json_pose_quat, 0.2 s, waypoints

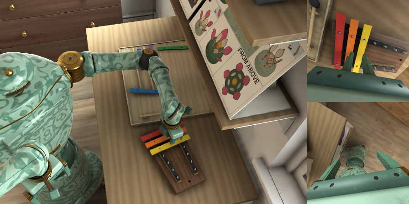R 417 -141 290, 0 0 -100, 0 -100 0, 110. L 552 315 90, 1 0 -100, 89 -46 1, 26. Base. Camera 867 -207 1206, -35 46 -82, 79 61 0
{"right": {"position": [0.417, -0.141, 0.290], "rotation": [0.000, -1.000, 0.000, 0.001], "gripper": 0.110}, "left": {"position": [0.552, 0.315, 0.090], "rotation": [0.004, 0.855, 0.518, 0.001], "gripper": 0.026}, "base": [0.000, 0.000, 0.000]}

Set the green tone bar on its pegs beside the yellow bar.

{"left": {"position": [0.476, 0.430, 0.105], "rotation": [-0.001, 0.877, 0.481, 0.003], "gripper": 0.036}, "base": [0.000, 0.000, -0.001]}
